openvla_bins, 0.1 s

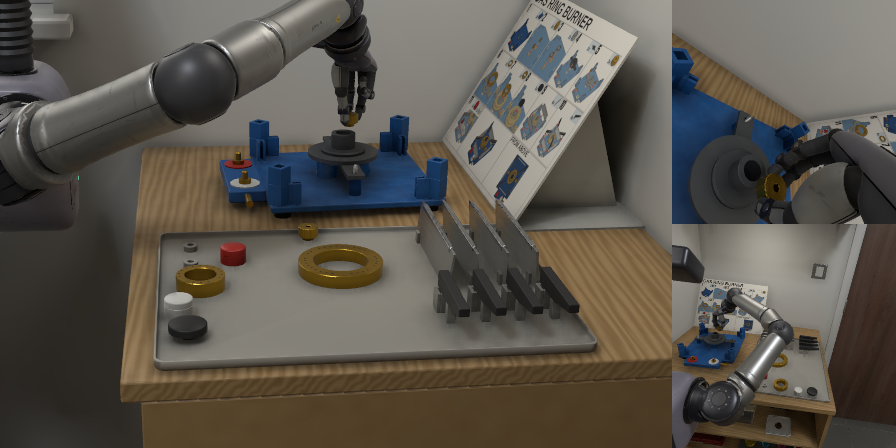R 19 -158 1615, -2 94 35, 36 -32 88, 18, tips 13 24 104, 20 55 105, 5 55 105, -9 36 47. Base. Camera 549, 2 -93 -36

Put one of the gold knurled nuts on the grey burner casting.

124 124 144 129 106 119 12 128 128 128 128 128 128 128 128 128 128 128 128 128 128 128
